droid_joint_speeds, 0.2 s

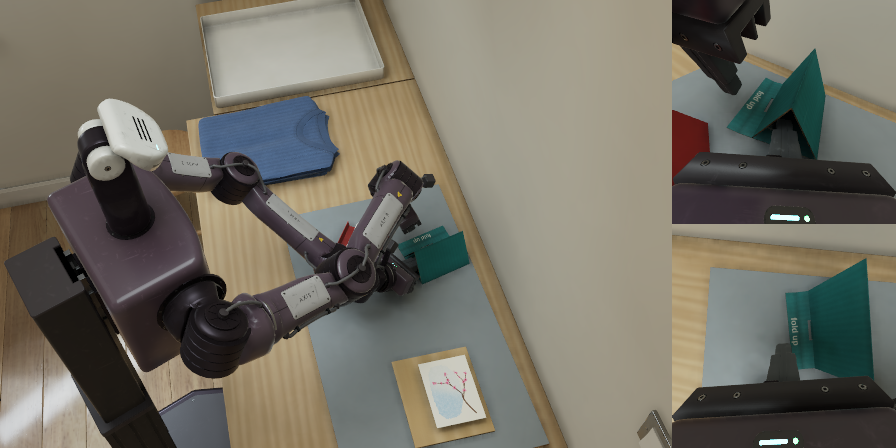R joints 66 -4 -63 35 -61 -45 -64, 659 8 59, 32 -2 -95, -17 -99 -3, 0. L joints 56 -2 -106 58 9 -66 -78, 627 -72 24, 88 10 -47, 12 -99 1, 0. Torso joints 764. Base. Camera -68 -856 1544, 31 52 -79, 83 -56 -4

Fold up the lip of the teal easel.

[-0.03, -0.26, -0.12, -0.47, 0.36, 0.06, -0.23, 1.00, 0.00, 0.00, 0.00, 0.00, 0.00, 0.00, 0.00, 1.00, 0.000, 0.000, 0.000, 0.00]
